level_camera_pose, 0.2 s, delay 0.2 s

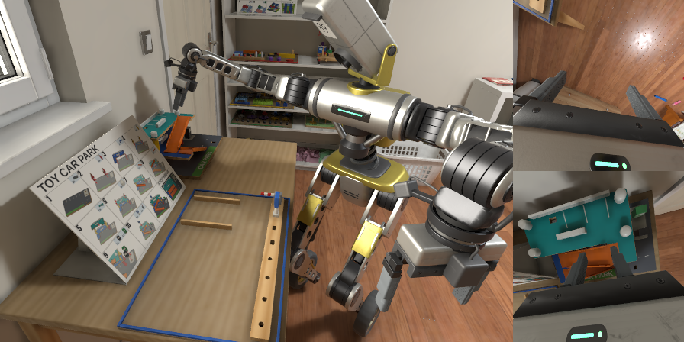R -302 395 1156, -35 94 1, 15 5 99, 43. L 244 372 278, 0 100 0, 99 0 11, 110. Base. Camera 613, 1 51 86, 100 -2 0
R425599539465594501515505599043 L561593320500600500599500511110 B500500500

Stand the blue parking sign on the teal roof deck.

R438603512465594501514504599052 L561593319
